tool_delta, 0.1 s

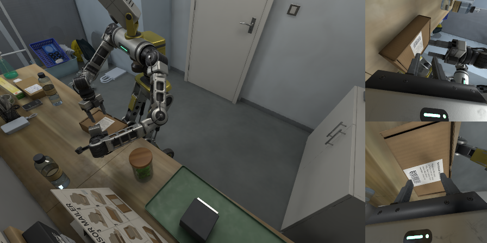R -426 735 717, 18 98 -13, 49 3 87, 69. L -382 701 588, -40 42 81, -19 -91 38, 30. Base. Camera 1602, 5 72 69, 100 -7 0

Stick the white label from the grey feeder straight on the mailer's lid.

R521510454499488500500 L500500500
